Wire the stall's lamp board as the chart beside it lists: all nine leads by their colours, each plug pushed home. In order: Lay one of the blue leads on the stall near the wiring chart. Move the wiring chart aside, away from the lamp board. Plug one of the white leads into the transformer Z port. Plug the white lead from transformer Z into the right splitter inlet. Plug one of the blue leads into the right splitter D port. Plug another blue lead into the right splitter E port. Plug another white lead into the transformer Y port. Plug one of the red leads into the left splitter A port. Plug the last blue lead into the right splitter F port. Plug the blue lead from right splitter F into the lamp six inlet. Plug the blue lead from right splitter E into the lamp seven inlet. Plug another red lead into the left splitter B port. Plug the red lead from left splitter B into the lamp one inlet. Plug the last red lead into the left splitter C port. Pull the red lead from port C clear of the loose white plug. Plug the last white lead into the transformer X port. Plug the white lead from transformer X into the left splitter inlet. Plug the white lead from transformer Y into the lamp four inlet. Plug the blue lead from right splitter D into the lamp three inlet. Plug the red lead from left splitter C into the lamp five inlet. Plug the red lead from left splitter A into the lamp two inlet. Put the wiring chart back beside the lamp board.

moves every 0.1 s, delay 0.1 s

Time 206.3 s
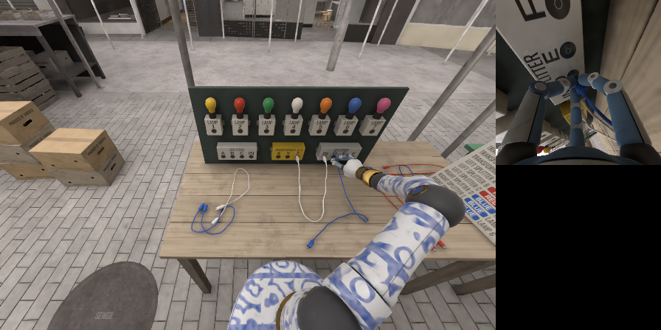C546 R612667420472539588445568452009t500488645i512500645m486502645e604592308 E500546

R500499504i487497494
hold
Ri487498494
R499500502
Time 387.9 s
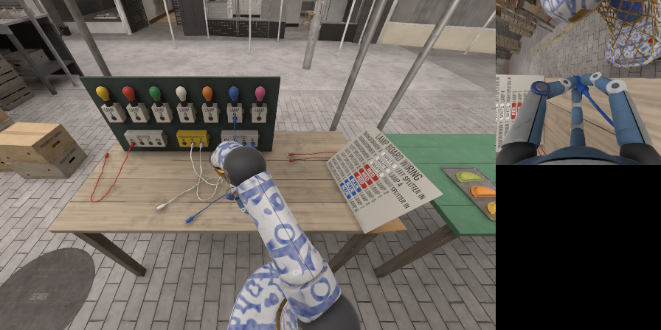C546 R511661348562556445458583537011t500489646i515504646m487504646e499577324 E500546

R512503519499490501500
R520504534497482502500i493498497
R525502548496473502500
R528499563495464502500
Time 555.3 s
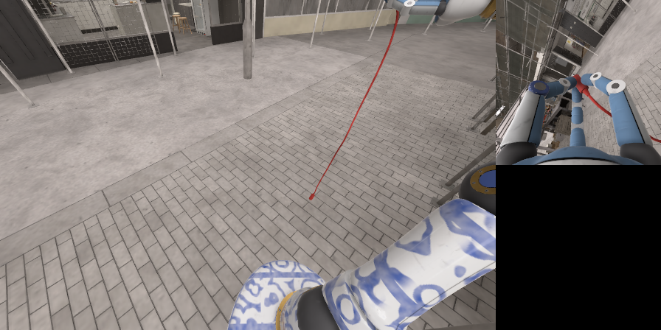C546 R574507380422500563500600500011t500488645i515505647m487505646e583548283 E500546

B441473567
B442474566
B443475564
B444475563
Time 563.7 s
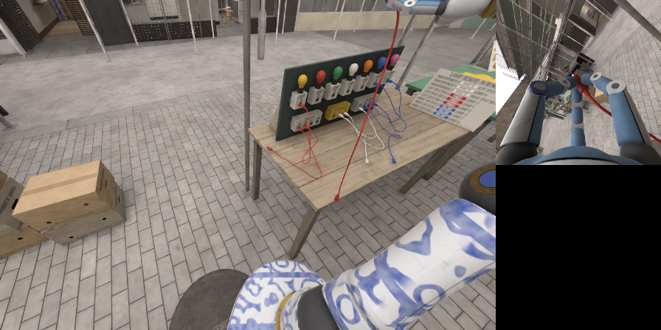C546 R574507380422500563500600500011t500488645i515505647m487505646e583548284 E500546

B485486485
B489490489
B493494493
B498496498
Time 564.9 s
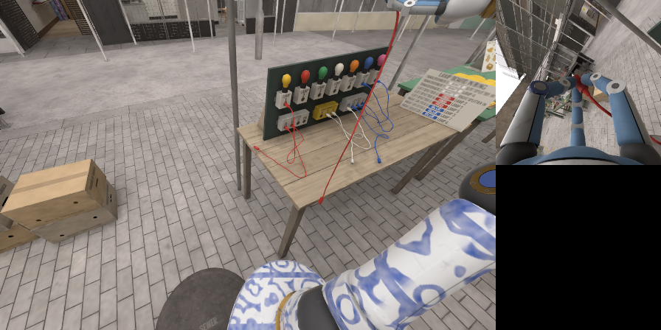C546 R574507380422500563500600500011t500488645i515505647m487505646e583548284 E500546

B523445530
B525441532
B527438534
B529435536
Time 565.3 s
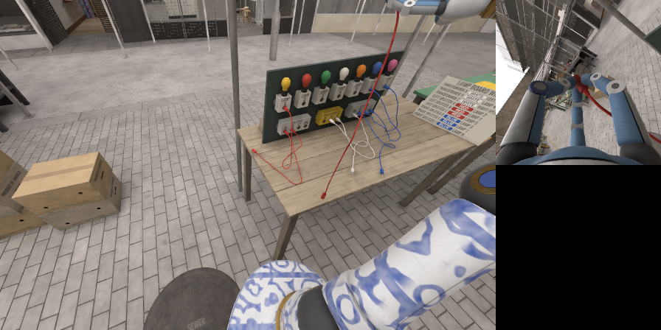C546 R574507380422500563500600500011t500488645i515505647m487505646e583548284 E500546

B529433537
B530431537
B530431538
B530431538
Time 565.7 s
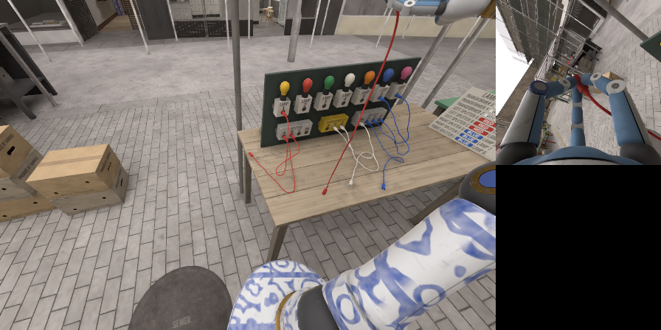C546 R574507380422500563500600500011t500488645i515505647m487505646e583548284 E500546

B529432537
B529434536
B528436535
B526439533
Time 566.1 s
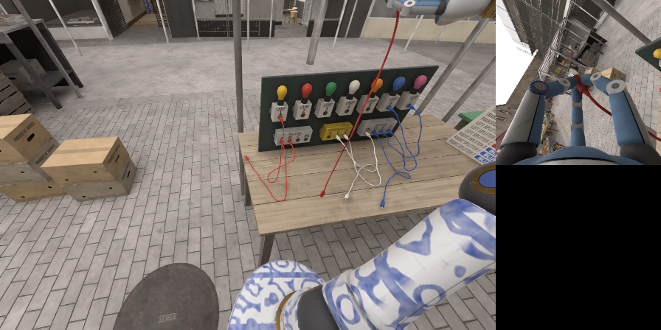C546 R574507380422500563500600500011t500488645i515505647m487505646e580548281 E500546

B524443531
B523448529
B521452526
B518458523
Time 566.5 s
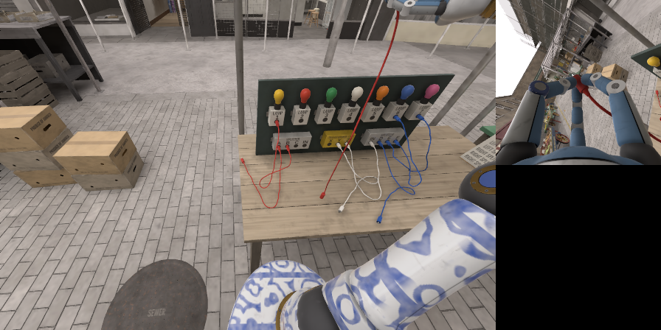C546 R574507380422500563500600500011t500488645i515505647m487505646e583548283 E500546

B515464519
B512470516
B509477513
B506484509
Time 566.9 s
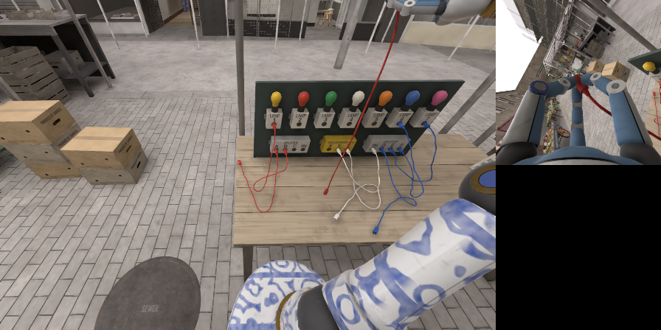C546 R574507380422500563500600500011t500488645i515505647m487505646e582548283 E500546

B504492504
hold
hold
hold
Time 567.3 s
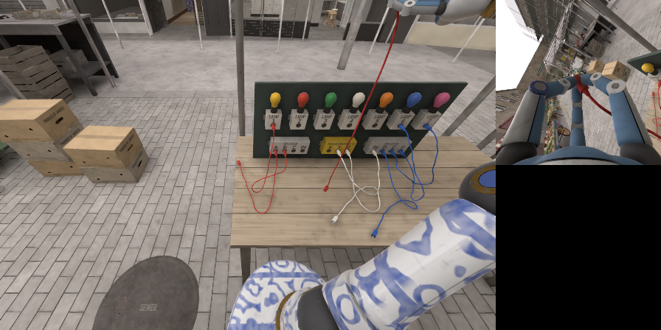C546 R574507380422500563500600500011t500488645i515505647m487505646e583548284 E500546

hold
hold
hold
hold
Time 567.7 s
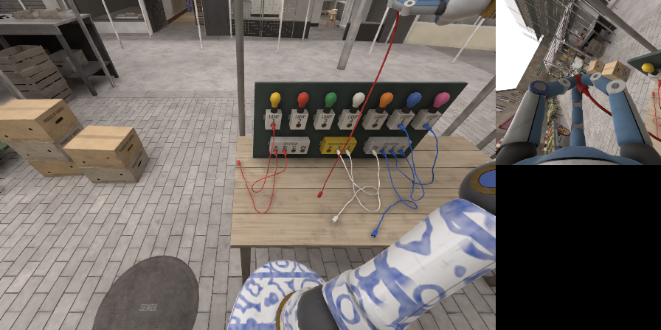C546 R574507380422500563500600500011t500488645i515505647m487505646e583548283 E500546

hold
hold
hold
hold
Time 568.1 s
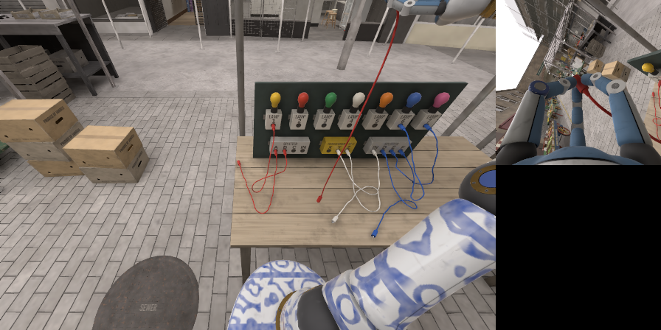C546 R574507380422500563500600500011t500488645i515505647m487505646e583548283 E500546

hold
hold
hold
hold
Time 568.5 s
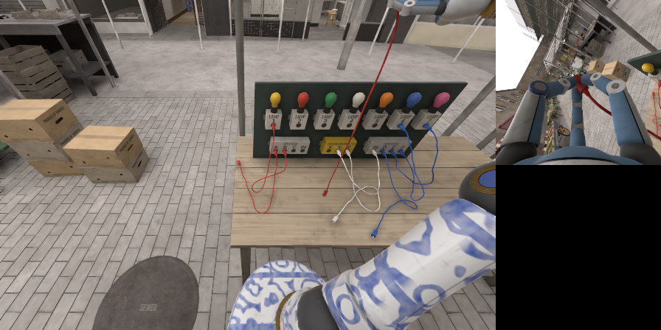C546 R574507380422500563500600500011t500488645i515505647m487505646e583548283 E500546

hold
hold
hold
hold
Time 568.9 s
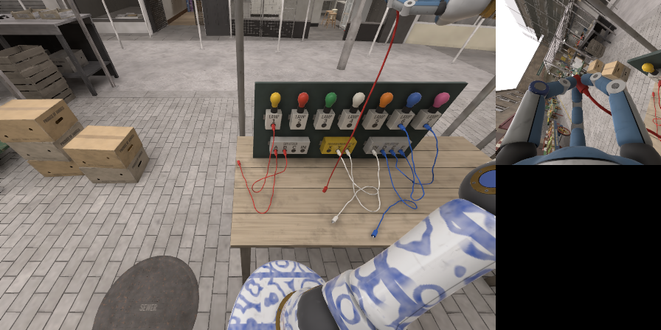C546 R574507380422500563500600500011t500488645i515505647m487505646e583548283 E500546

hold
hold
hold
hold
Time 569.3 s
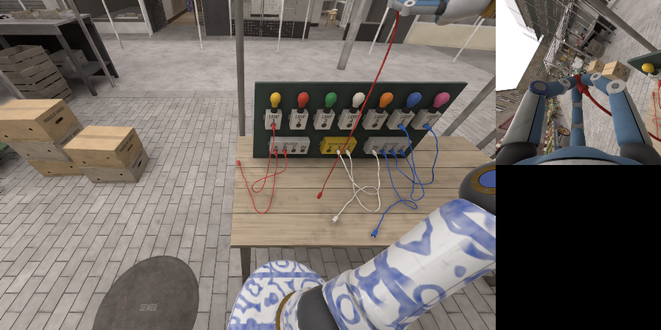C546 R574507380422500563500600500011t500488645i515505647m487505646e583548283 E500546

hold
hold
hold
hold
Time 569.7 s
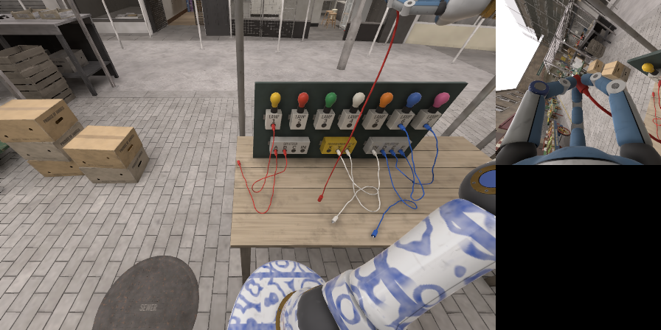C546 R574507380422500563500600500011t500488645i515505647m487505646e583548283 E500546

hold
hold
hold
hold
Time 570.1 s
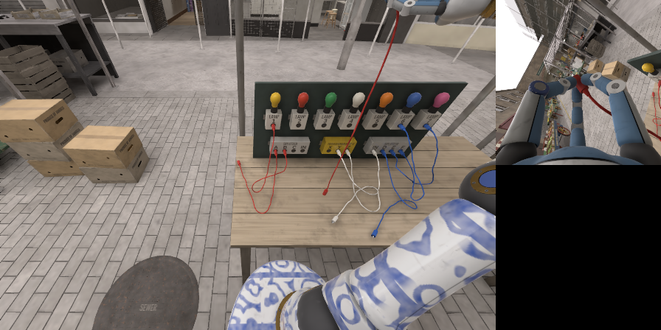C546 R574507380422500563500600500011t500488645i515505647m487505646e583548283 E500546

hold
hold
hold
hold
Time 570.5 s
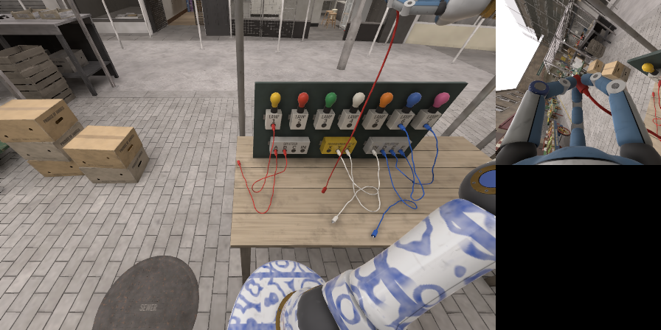C546 R574507380422500563500600500011t500488645i515505647m487505646e583548283 E500546

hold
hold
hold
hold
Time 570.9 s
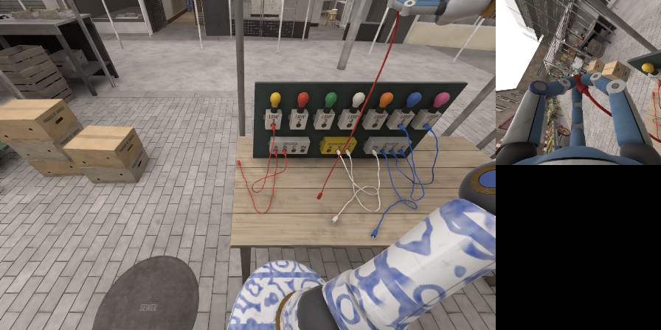C546 R574507380422500563500600500011t500488645i515505647m487505646e583548283 E500546

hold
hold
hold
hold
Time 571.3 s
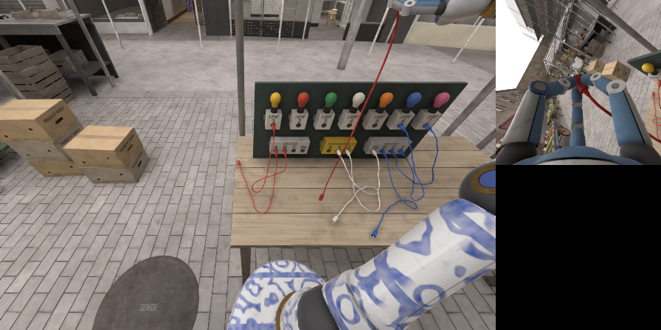C546 R574507380422500563500600500011t500488645i515505647m487505646e583548283 E500546

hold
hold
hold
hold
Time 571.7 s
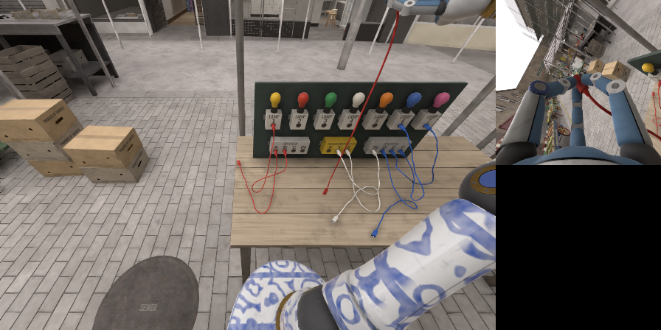C546 R574507380422500563500600500011t500488645i515505647m487505646e583548283 E500546

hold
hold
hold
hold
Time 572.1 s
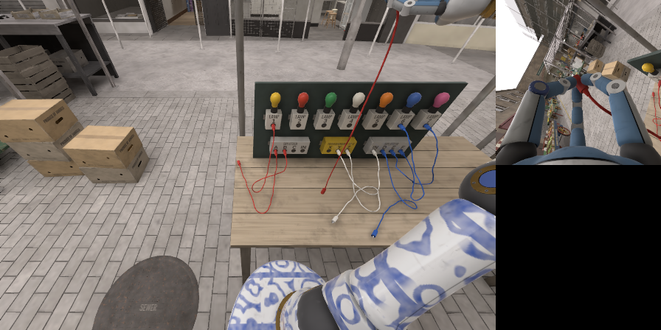C546 R574507380422500563500600500011t500488645i515505647m487505646e583548283 E500546

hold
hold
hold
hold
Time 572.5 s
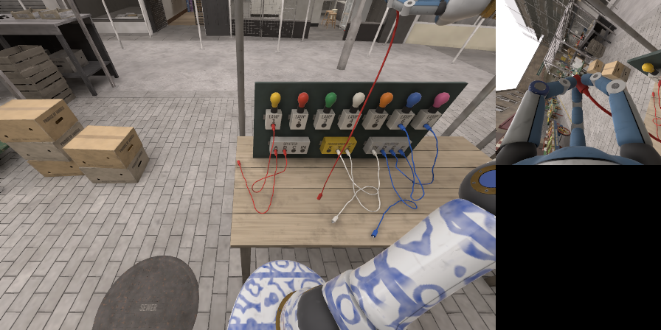C546 R574507380422500563500600500011t500488645i515505647m487505646e583548283 E500546

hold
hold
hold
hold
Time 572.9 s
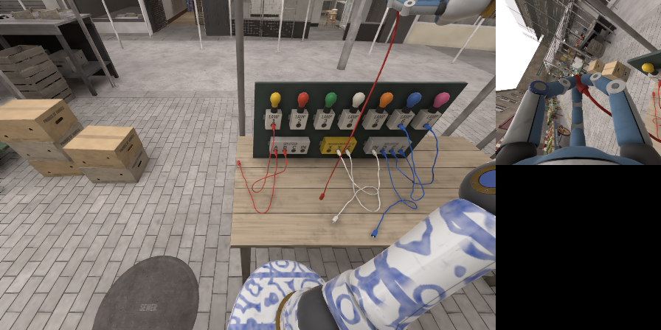C546 R574507380422500563500600500011t500488645i515505647m487505646e583548283 E500546

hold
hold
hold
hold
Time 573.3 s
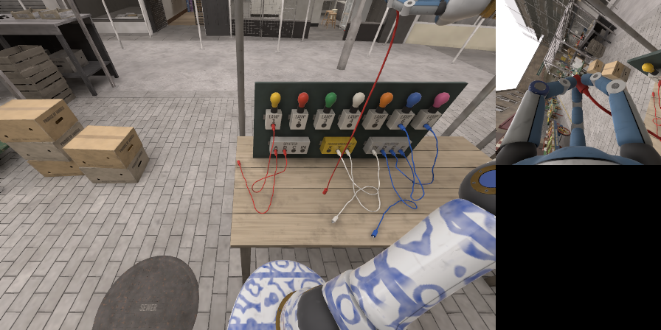C546 R574507380422500563500600500011t500488645i515505647m487505646e583548283 E500546

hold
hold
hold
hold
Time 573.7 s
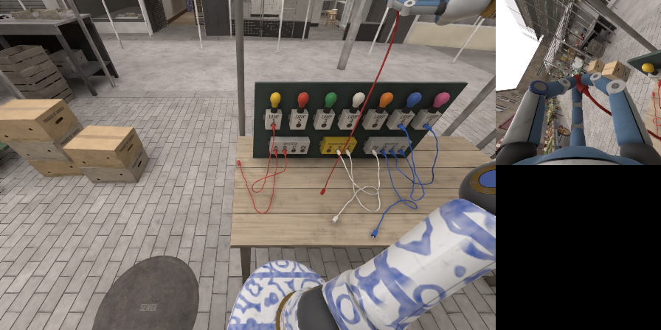C546 R574507380422500563500600500011t500488645i515505647m487505646e583548283 E500546

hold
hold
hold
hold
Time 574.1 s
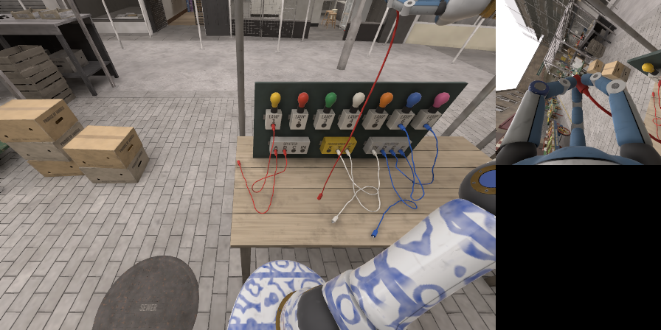C546 R574507380422500563500600500011t500488645i515505647m487505646e583548283 E500546

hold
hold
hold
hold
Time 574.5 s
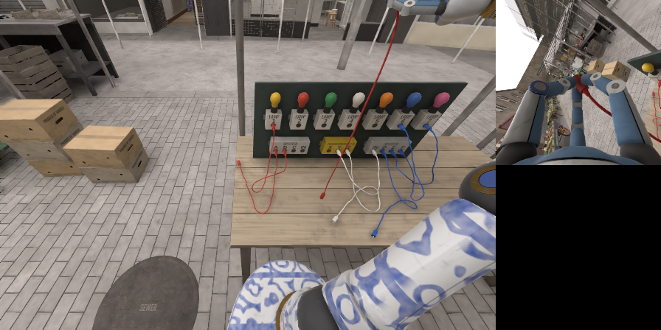C546 R574507380422500563500600500011t500488645i515505647m487505646e583548283 E500546

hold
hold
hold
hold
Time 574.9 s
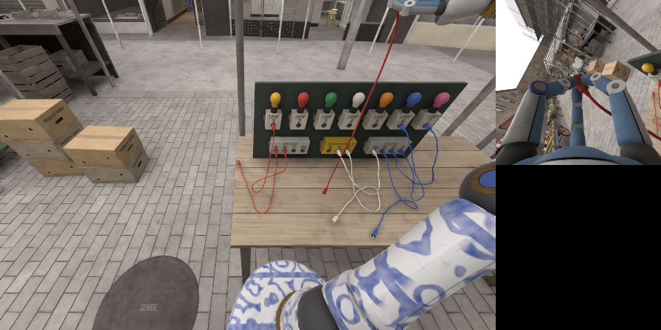C546 R574507380422500563500600500011t500488645i515505647m487505646e583548283 E500546

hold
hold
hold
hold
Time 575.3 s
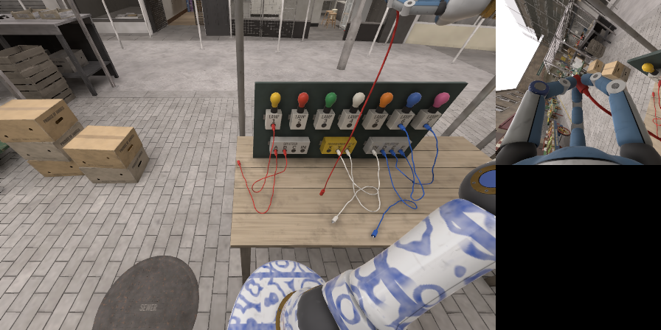C546 R574507380422500563500600500011t500488645i515505647m487505646e583548283 E500546

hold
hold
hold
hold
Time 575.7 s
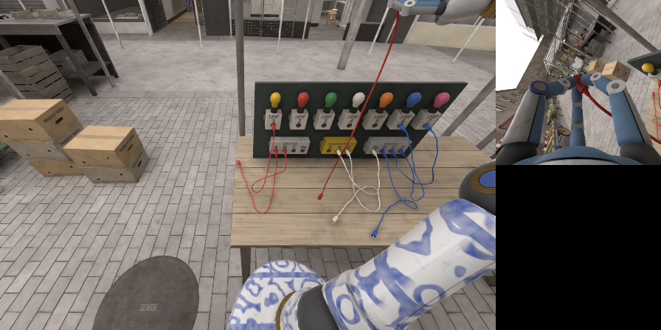C546 R574507380422500563500600500011t500488645i515505647m487505646e583548283 E500546

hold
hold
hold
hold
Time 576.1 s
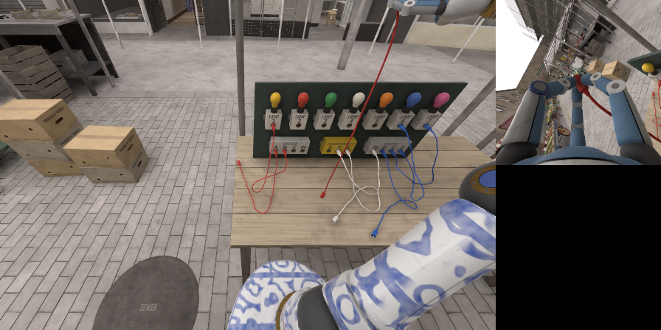C546 R574507380422500563500600500011t500488645i515505647m487505646e583548283 E500546

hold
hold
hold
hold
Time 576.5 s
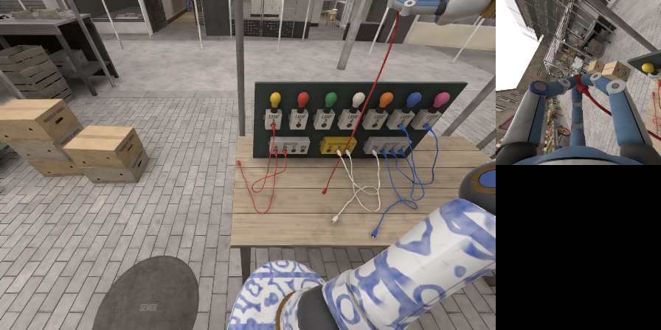C546 R574507380422500563500600500011t500488645i515505647m487505646e583548283 E500546

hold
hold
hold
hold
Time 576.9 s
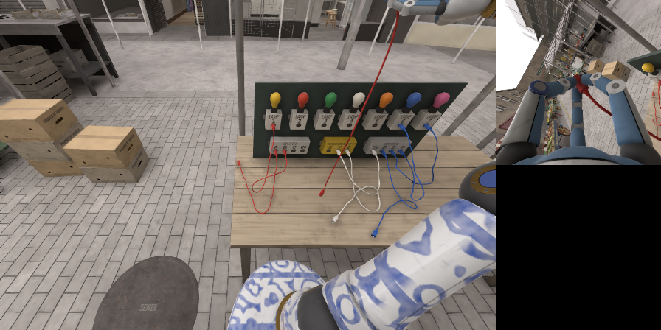C546 R574507380422500563500600500011t500488645i515505647m487505646e583548283 E500546

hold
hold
B500499500
B498494500
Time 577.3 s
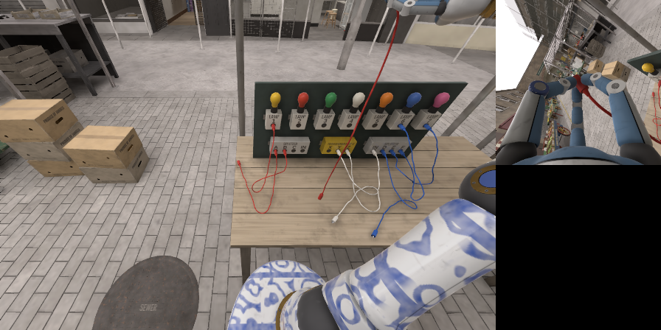C546 R574507380422500563500600500011t500488645i515505647m487505646e583548283 E500546

B495487500
B492479500
B490472500
B487466501
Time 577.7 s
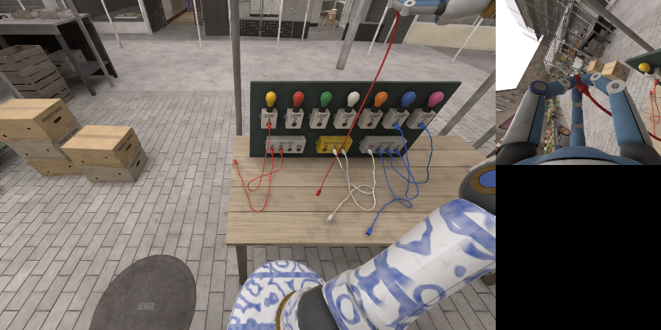C546 R574507380422500563500600500011t500488645i515505647m487505646e581548284 E500546

B486462501
B485459500
B484458500
B485460500
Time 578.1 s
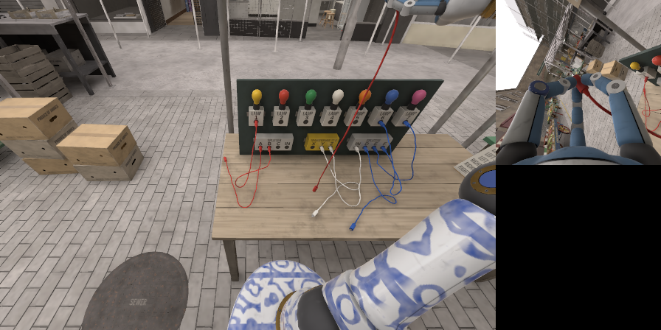C546 R574507380422500563500600500011t500488645i515505647m487505646e581548284 E500546

B486463500
B488468500
B490474501
B493482500
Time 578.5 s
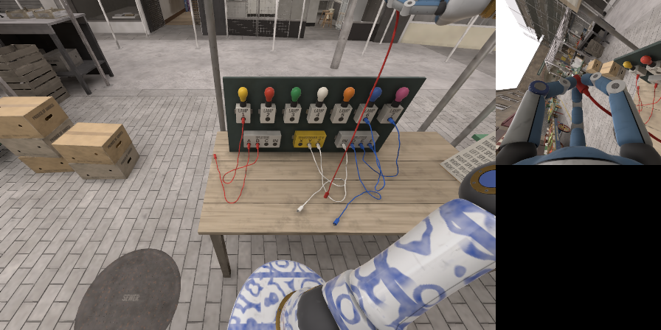C546 R574507380422500563500600500011t500488645i515505647m487505646e582548284 E500546

B496490500
hold
hold
hold
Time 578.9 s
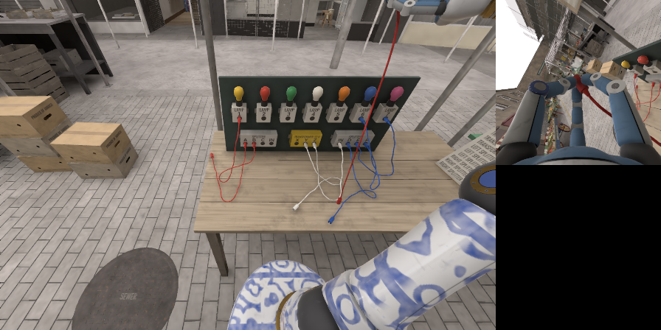C546 R574507380422500563500600500011t500488645i515505647m487505646e583548283 E500546

hold
hold
hold
hold
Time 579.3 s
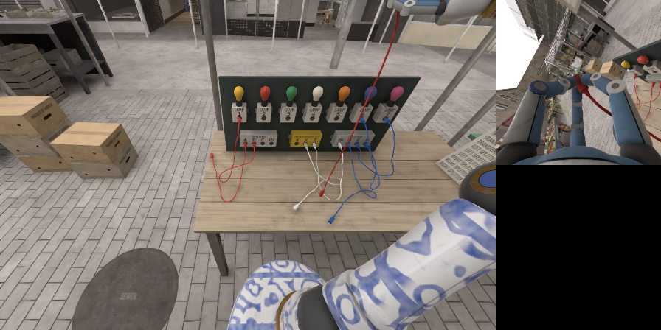C546 R574507380422500563500600500011t500488645i515505647m487505646e583548283 E500546

hold
hold
hold
hold
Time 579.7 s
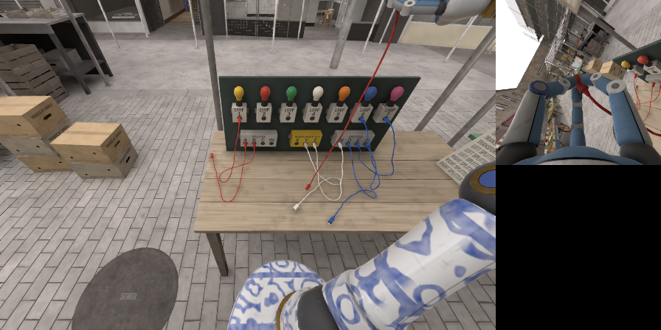C546 R574507380422500563500600500011t500488645i515505647m487505646e583548283 E500546

R500499500
R498495504500501501500
R494486513501504503500
R489475523502508506500
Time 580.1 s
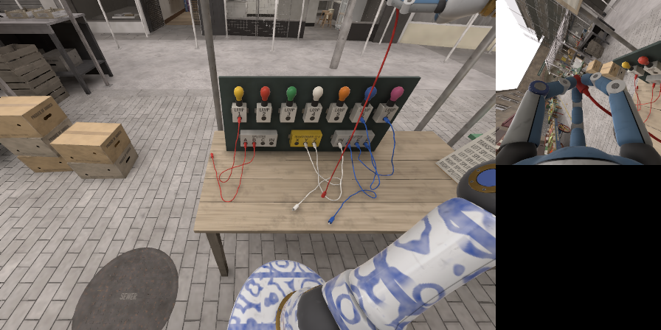C546 R573503384425498566497600501011t500488645i515505647m487505646e582548285 E500546

R486465531503513509500
R484458535505516512500e483492504
R484455535507519513500e481489499
R486458534508521514500e479487494
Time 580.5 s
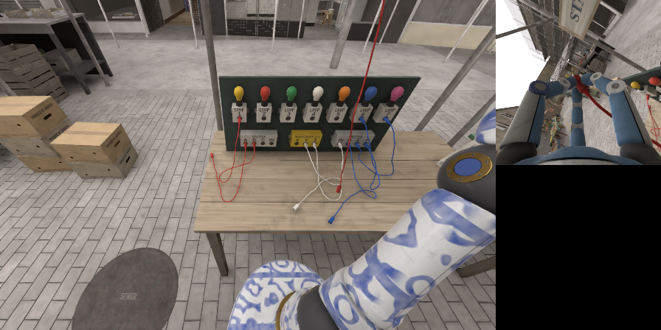C546 R567486398443481580483598511011t500488645i515505647m487505646e576546289 E500546

R487464530509522513500e478486491
R489471525509521512500
R491480521509520511500
R492488516508518509500
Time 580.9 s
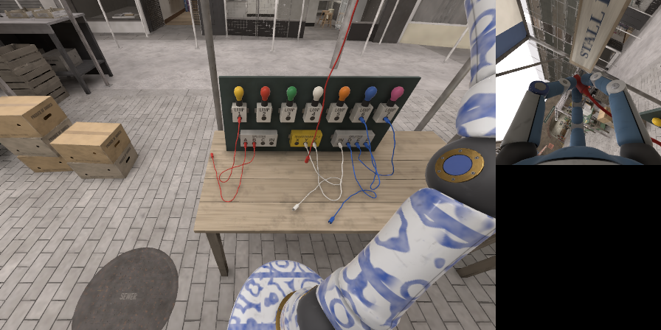C546 R564475408467465588474593527011t500488645i515505647m487505646e568541286 E500546

R494495511506514506500
R496498506504509504500
R499500504
R499500501501502501500
